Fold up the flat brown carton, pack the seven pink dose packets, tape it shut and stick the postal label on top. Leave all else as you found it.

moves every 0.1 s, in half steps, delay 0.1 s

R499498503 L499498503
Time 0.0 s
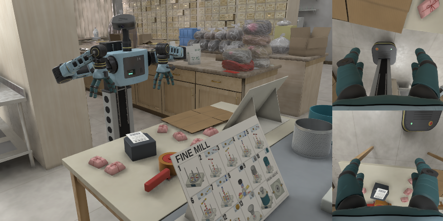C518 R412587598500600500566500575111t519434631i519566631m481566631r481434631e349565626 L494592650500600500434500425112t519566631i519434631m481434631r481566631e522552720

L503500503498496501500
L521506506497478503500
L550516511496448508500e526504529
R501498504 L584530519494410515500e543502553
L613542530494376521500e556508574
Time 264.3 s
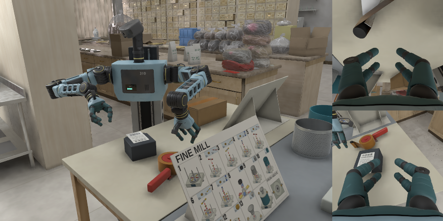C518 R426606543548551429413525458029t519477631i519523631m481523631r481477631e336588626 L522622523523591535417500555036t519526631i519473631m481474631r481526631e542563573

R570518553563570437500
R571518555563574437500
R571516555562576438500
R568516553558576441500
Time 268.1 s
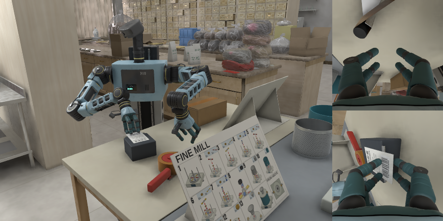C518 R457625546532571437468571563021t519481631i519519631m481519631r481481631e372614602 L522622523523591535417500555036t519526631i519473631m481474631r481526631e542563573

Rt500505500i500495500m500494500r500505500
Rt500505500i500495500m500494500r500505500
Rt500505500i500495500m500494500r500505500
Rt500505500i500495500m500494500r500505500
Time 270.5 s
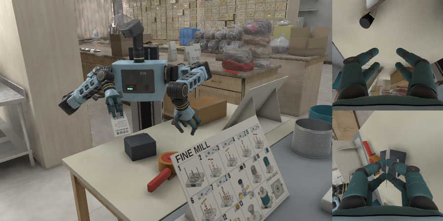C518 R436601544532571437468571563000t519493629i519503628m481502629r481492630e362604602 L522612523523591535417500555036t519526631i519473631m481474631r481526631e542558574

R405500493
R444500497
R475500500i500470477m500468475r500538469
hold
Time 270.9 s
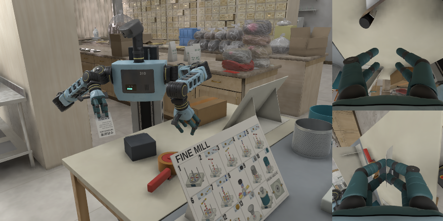C518 R422601543532571437468571563000t519493629i519503628m481502629r481492630e350603613 L522612523523591535417500555036t519526631i519473631m481474631r481526631e541558574

hold
hold
B499500501
B493501508
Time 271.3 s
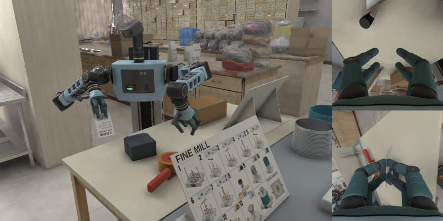C518 R421601543532571437468571563000t519493629i519503628m481502629r481492630e349602613 L522612523523591535417500555036t519526631i519473631m481474631r481526631e541558574

B481502520
B467503535
Rr500538468 B455504548
B446505558
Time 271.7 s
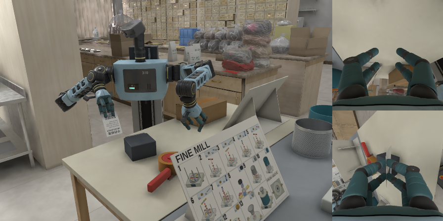C518 R432602549536571440464570561000t519493629i519503628m481502629r481492630e354602614 L534612537521590537413500549036t519526631i519473631m481474631r481526631e548558586

B440505564
B437505567
B437504567
B441504563
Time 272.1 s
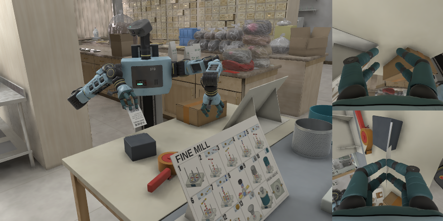C518 R458601572547571447453571553000t519493629i519503628m481502629r481492630e368602620 L560612579513591540405500532036t519526631i519473631m481474631r481526631e564558627

Rm500469476r500539467 B448504556
B458504545
B470503532
B484502517
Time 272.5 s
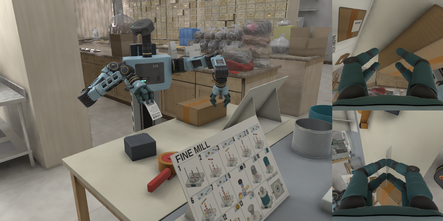C518 R475601594554571455445571545000t519493629i519503628m481502629r481492630e380602628 L575612616507591541401500517036t519526631i519473631m481474631r481526631e572558667

hold
hold
hold
hold
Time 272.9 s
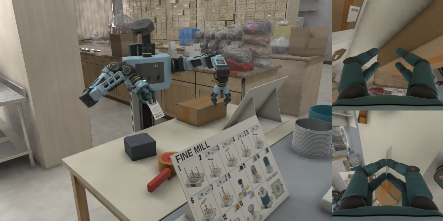C518 R477602595555571456445570544000t519493629i519503628m481502629r481492630e382602629 L576613619506591542401500515036t519526631i519473631m481474631r481526631e572558674

Ri500471478r500539466
hold
hold
hold
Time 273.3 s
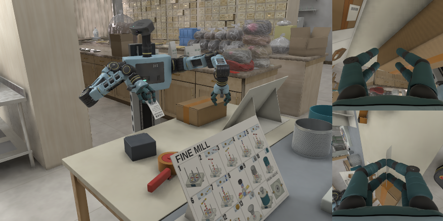C518 R477601596555571456445571544000t519493629i519503628m481502629r481492630e382602629 L576612620506591542401500515036t519526631i519473631m481474631r481526631e573558674

R530490526502484506500 L497490522494474494500t500497499i500504499m500503499r500496499
R559480552503466509500 L496480546485448486500t500489497i500516496m500515496r500484495
R590470576505450515500 L494470565479424482500t500496499i500505499m500505499r500494499
R607466589506442517500 L495466575476412478500t500489497i500517495m500517495r500483495
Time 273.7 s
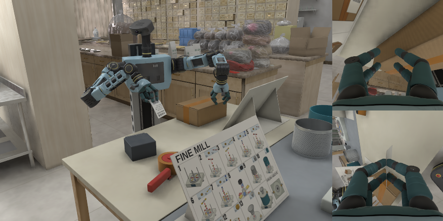C518 R482600600557573463438568539000t519493629i519503628m481502629r481492630e386602627 L576611624504592538400505499023t519520630i519481629m481480629r481519629e576557678

R615464593506436517500t500526482m500469477 L493464580477404480500t500504502i500495502m500495502r500506502
R616466596506434517500 L492462583477398482500i500494502
R619470598504432513500 L490462583479396486500t500507502
R619476600505430509500 L490462585480394490500e533510620
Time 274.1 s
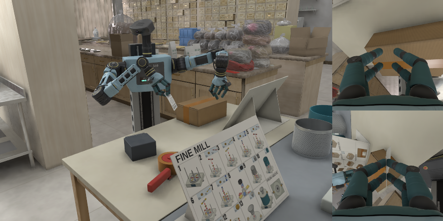C518 R501595614558580486422560517000t519493629i519503628m481502629r481493630e404597620 L575605636498597526415512448024t519521631i519481630m481480630r481520630e585555695

R619482600505430503500 L490464585481394494500m500498501
R619486600508430497500 L490464585484392497500
R619488600508430491500e616488527 L488462584485392501500
R621488599508430485500e613492536 L487462582487392504500
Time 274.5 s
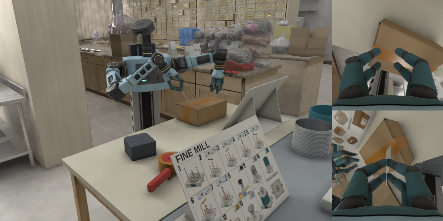C518 R520592631557582511419558487000t519493629i519503628m481502629r481493630e425592619 L574600649491599511459506409029t519523631i519477631m481477631r481523631e591558715

R618490596508432480500e609494544 L490462583488392508500
R613492593508438479500 L490464583491394511500
R598492581508446479500i500471479r500539465 L489464582492396515500
R581494566506458479500 L490466577495402516500
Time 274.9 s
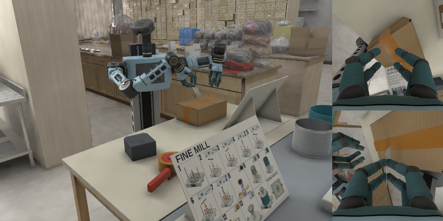C518 R540591646554576535434565462000t519493629i519503628m481502629r481493630e443590625 L573594661485599496517499401030t519523631i519477631m481477631r481523631e591567732

R552496542505472484500 L491470568496414518500
L491476556497430516500
L493484536499454511500
L494490519500474506500
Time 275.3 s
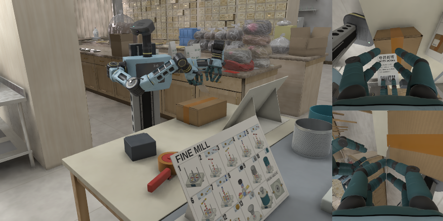C518 R548590653553571546446570454000t519493629i519503628m481502629r481493630e452588630 L572589672481597484559499419030t519523631i519477631m481477631r481523631e588577743

R498498501 L496496508501490502500
hold
Ri500472480m500470478r500539464
hold
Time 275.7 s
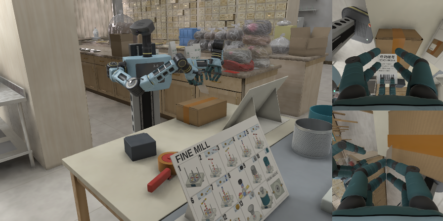C518 R549590653554570546446571454000t519493629i519503628m481502629r481493630e452588631 L572589673480597483565500424030t519523631i519477631m481477631r481523631e587579745

hold
hold
L496498499
hold
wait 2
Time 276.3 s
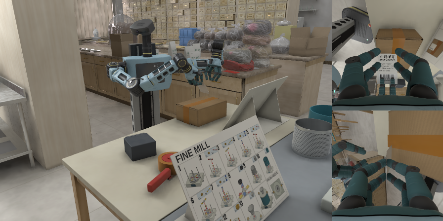C518 R549590653554570546446571454000t519493629i519503628m481502629r481493630e452588631 L571589673480597483565500424030t519523631i519477631m481477631r481523631e587579745

hold
R482516491 L485506492
R470536480 L473516482
R457554472 L459526471
R453562467498500501500 L451532466
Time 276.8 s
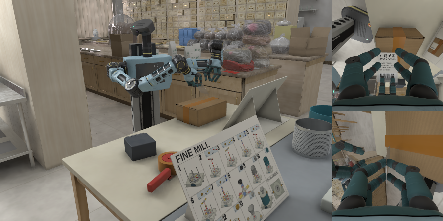C518 R546593651554570546446571454000t519493629i519503628m481502629r481493630e450590630 L569590671480597483565500424030t519523631i519477631m481477631r481523631e588578744

R454564469 L448536463
R459562471 L447540461
R467558477 L447542461
R473554482t500527482i500472481r500540463 L450542462
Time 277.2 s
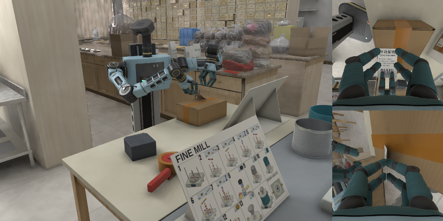C518 R539603646554571545446571454000t519493629i519503628m481502629r481493630e442597627 L561596665480597484565500424030t519523631i519477631m481477631r481523631e589575741

R481544487e480528504 L455536466
R487536492 L464528474
R491520497 L477518482
R494510500 L487508492
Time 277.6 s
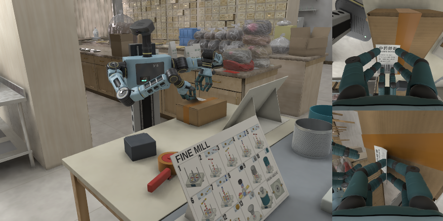C518 R537611644554571545446571454000t519493629i519503629m481502629r481493630e438602628 L555602659480597484565500424030t519523631i519477631m481477631r481523631e590572737

hold
hold
hold
L484512489
